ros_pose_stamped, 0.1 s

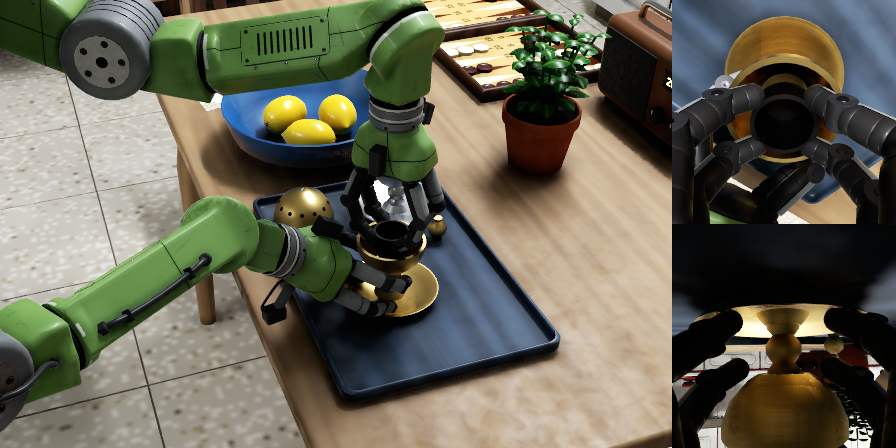R 490 58 37, 77 28 -58, -33 94 1, 50, tips 18 -33 147, 18 33 147, -18 32 147, -18 -33 147. L 506 63 104, 0 0 -100, 74 -67 0, 23, tips 19 19 145, 18 -20 146, -18 -19 146, -18 19 145. Camera 267 -811 754, 16 80 -58, 98 -20 -1
right_pose: {position: {x: 0.4903, y: 0.0577, z: 0.0370}, orientation: {x: -0.149, y: 0.876, z: 0.080, w: 0.452}}
right_gripper: {position: 0.0501}
right_thumb: {thumb_x: 0.0181, thumb_y: -0.0331, thumb_z: 0.1471}
right_index: {index_x: 0.0184, index_y: 0.0330, index_z: 0.1467}
right_middle: {middle_x: -0.0184, middle_y: 0.0324, middle_z: 0.1468}
right_ring: {ring_x: -0.0184, ring_y: -0.0328, ring_z: 0.1468}
left_pose: {position: {x: 0.5061, y: 0.0628, z: 0.1038}, orientation: {x: -0.913, y: -0.407, z: 0.000, w: 0.002}}
left_gripper: {position: 0.0234}
left_thumb: {thumb_x: 0.0189, thumb_y: 0.0194, thumb_z: 0.1455}
left_index: {index_x: 0.0184, index_y: -0.0200, index_z: 0.1460}
left_middle: {middle_x: -0.0184, middle_y: -0.0189, middle_z: 0.1455}
left_ring: {ring_x: -0.0184, ring_y: 0.0193, ring_z: 0.1455}

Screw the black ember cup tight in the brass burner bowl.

right_pose: {position: {x: 0.4885, y: 0.0552, z: 0.0273}, orientation: {x: -0.151, y: 0.879, z: 0.075, w: 0.446}}
right_gripper: {position: 0.0532}
right_thumb: {thumb_x: 0.0192, thumb_y: -0.0333, thumb_z: 0.1468}
right_index: {index_x: 0.0184, index_y: 0.0360, index_z: 0.1476}
right_middle: {middle_x: -0.0184, middle_y: 0.0327, middle_z: 0.1468}
right_ring: {ring_x: -0.0184, ring_y: -0.0327, ring_z: 0.1468}
left_pose: {position: {x: 0.5071, y: 0.0625, z: 0.1045}, orientation: {x: -0.987, y: -0.161, z: 0.000, w: 0.002}}
left_gripper: {position: 0.0084}
left_thumb: {thumb_x: 0.0181, thumb_y: 0.0113, thumb_z: 0.1426}
left_index: {index_x: 0.0184, index_y: -0.0048, index_z: 0.1408}
left_middle: {middle_x: -0.0184, middle_y: -0.0047, middle_z: 0.1404}
left_ring: {ring_x: -0.0184, ring_y: 0.0053, ring_z: 0.1405}
